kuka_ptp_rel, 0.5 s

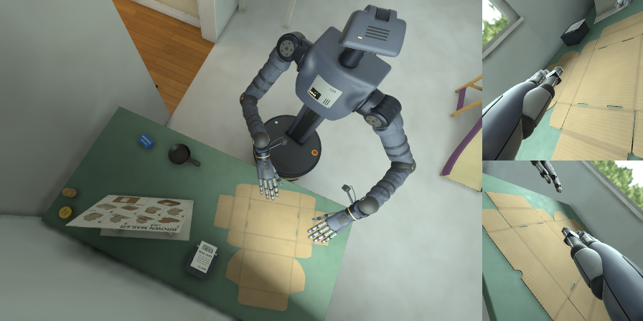R joints 30 12 -41 107 36 -70 -4, 502 55 889, 14 19 -97, 55 80 24, 29, tips 56 104 74, 26 143 97, 4 153 102, -17 145 97, -40 123 85. L joints -9 52 12 115 59 -54 -5, 492 375 889, 23 -7 -97, -93 29 -24, 29, tips 55 -104 74, 27 -143 96, 4 -153 102, -18 -145 97, -40 -123 85. Torso joints 681. Base. Camera 795 65 1981, -25 -15 -96, -65 75 5

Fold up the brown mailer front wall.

R: PTP_REL {A1 0.17, A2 0.06, A3 0.00, A4 0.06, A5 0.12, A6 -0.11, A7 0.11}
R: GRIP(29.1)
R: SET_ring({ring_x 0.1, ring_y -1.2, ring_z 0.6})
L: PTP_REL {A1 0.13, A2 -0.02, A3 0.05, A4 -0.03, A5 0.06, A6 -0.16, A7 -0.05}
L: GRIP(28.9)
SET_torso({t1 -45.4})
